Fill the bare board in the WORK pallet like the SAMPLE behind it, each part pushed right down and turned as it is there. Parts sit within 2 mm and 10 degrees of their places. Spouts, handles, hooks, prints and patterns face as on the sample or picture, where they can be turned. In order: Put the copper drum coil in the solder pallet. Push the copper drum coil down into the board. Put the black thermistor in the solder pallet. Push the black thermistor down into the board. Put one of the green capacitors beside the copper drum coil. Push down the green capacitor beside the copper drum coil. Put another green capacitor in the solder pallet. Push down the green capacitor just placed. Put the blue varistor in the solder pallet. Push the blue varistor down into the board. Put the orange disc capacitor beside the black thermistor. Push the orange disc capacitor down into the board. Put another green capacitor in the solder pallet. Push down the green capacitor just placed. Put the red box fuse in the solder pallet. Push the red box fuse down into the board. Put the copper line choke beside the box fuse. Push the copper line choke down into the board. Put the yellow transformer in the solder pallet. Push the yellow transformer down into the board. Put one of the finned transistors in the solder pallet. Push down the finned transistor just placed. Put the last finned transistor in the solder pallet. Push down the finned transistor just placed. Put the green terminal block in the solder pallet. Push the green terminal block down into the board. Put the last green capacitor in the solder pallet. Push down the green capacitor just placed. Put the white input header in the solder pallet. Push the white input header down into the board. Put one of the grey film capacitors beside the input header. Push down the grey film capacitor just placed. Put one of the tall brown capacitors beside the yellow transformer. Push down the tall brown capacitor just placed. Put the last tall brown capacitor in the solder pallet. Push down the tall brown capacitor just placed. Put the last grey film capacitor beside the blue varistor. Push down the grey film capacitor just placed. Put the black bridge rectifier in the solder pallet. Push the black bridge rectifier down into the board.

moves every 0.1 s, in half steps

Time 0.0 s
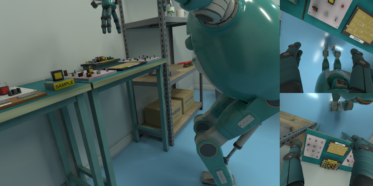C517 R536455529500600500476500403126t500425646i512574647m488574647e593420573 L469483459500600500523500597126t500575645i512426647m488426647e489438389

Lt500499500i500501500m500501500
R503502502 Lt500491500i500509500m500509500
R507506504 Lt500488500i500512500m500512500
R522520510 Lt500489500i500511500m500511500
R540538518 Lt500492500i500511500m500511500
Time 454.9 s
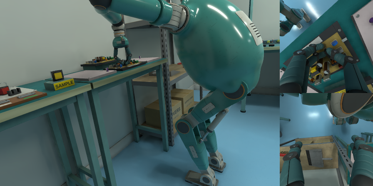C517 R589475590514598490438501422126t500425646i512574647m488574647e652436612 L470526502501600500403501474005t500510645i512485646m488492644e468454429

Lt500508500m500494500
Lt500504500m500493501
Lt500499501m500497502
Lm500500502
Lt500497500
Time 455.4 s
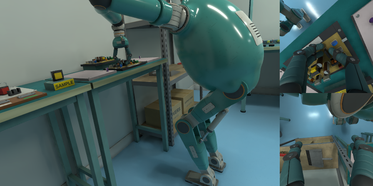C517 R589475590514598490438501422126t500425646i512574647m488574647e652436612 L470526502501600500403501474011t500514646i512485646m488486646e468454429

Lt500498500
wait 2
L500492500
L500480500
L502470501500506500500
L503468504500512500500
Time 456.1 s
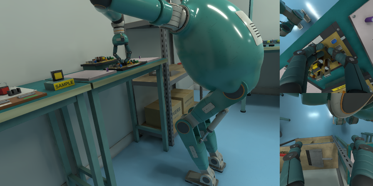C517 R589475590514598490438501422126t500425646i512574647m488574647e652436612 L471521502501600500403501477009t500512646i512485646m488487646e468453428

L505474507500524500500
L508486511501532503500
L507500508501528503500
L504510505499518502500
L503514504500508500500
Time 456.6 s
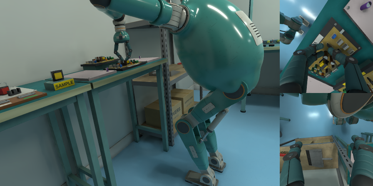C517 R589475590514598490438501422126t500425646i512574647m488574647e652436612 L472520504499600500400499498009t500512646i512485646m488487646e467453430

L501512503
L500510500
L500510500
L500510500
L500512500
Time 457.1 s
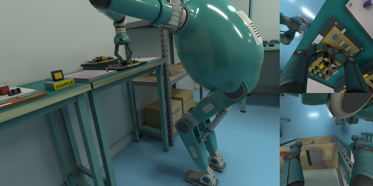C517 R589475590514598490438501422126t500425646i512574647m488574647e652436612 L472523504499600501400499498008t500511645i512485646m488487646e467453430

L500512500t500502500
L500510500t500503501
Lt500505502
Lt500507503
Lt500507504
hold
L500508500t500508501i500497500m500495500
L498496499t500519500i500488500m500487500
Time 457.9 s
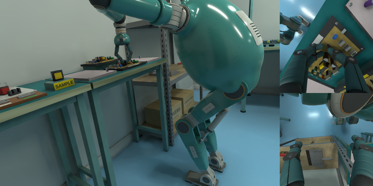C517 R590475590514598490438501422126t500425646i512574647m488574647e652436612 L472523504498600501400498498009t500512645i512485646m488486646e467453430

L498480495t500529499i500482500m500481500
L496462479t500522499
L494450458t500508500
L489446430t500499501m500496500
L485450407
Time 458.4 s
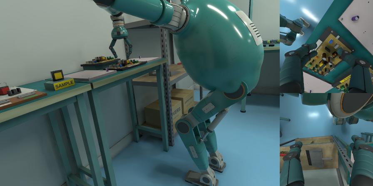C517 R589475590514598490438501422126t500425646i512574647m488574647e652436612 L470513496499600501400499498052t500537645i512467646m488468646e473454420

L483462395t500498500
L484474393e577540419
L486488401t500499500
L488498418
L491504447
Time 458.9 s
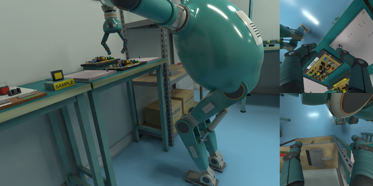C517 R589475590514598490438501422126t500425646i512574647m488574647e652436612 L467507469499600501400499498050t500534645i512467646m488467646e493463400

L494506474
L497508489
L499506497
hold
hold
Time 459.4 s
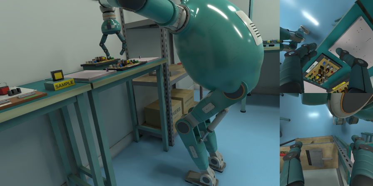C517 R589475590514598490438501422126t500425646i512574647m488574647e652436612 L466508465499600501400499498050t500534645i512467646m488467646e497464398

hold
hold
hold
hold
hold
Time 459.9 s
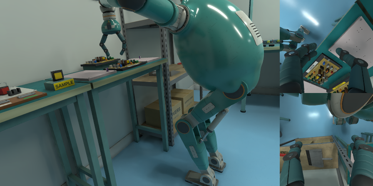C517 R589475590514598490438501422126t500425646i512574647m488574647e652436612 L466508465499600501400499498050t500534645i512467646m488467646e496464398

hold
hold
hold
hold
hold
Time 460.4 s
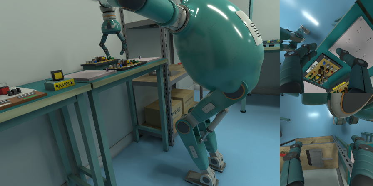C517 R589475590514598490438501422126t500425646i512574647m488574647e652436612 L466508465499600501400499498050t500534645i512467646m488467646e496464398

done
